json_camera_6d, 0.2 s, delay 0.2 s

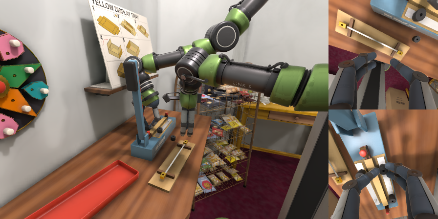R -70 63 676, -8 93 37, -87 -24 43, 12, tips 0 -16 145, 12 12 145, -12 14 146. L 77 70 574, -2 94 35, 9 -35 93, 30, tips 0 24 145, 12 -23 146, -12 -23 146. Base. Camera 382, 2 -94 -35
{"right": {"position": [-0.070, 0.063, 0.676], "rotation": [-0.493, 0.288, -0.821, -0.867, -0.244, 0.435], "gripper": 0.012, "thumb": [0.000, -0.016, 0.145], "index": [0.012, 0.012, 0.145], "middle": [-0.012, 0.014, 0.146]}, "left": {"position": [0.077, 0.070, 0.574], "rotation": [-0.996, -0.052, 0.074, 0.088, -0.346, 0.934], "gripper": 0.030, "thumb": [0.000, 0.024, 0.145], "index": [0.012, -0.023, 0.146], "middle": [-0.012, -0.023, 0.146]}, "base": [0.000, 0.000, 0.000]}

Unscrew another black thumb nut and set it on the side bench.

{"right": {"position": [-0.070, 0.062, 0.678], "rotation": [0.425, 0.324, -0.845, -0.902, 0.077, -0.424], "gripper": 0.000, "thumb": [0.000, -0.002, 0.139], "index": [0.012, 0.006, 0.143], "middle": [-0.012, 0.002, 0.142]}, "left": {"position": [0.077, 0.070, 0.574], "rotation": [-0.996, -0.052, 0.074, 0.088, -0.346, 0.934], "gripper": 0.030, "thumb": [0.000, 0.024, 0.145], "index": [0.012, -0.023, 0.146], "middle": [-0.012, -0.023, 0.146]}, "base": [0.000, 0.000, 0.000]}
